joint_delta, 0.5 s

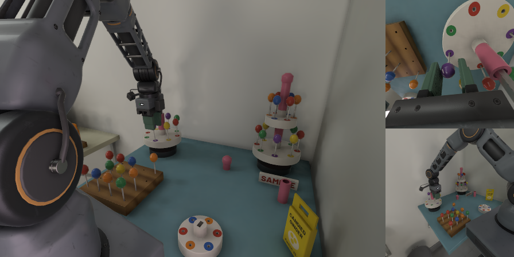R joints -28 35 94 -2 50 110, 504 228 143, 4 -2 -100, 99 17 3, 31. Torso joints 513. Base. Camera 20 -264 385, 78 52 -36, 55 -84 -1

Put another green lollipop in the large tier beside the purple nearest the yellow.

R468435547430549571499 B500500500
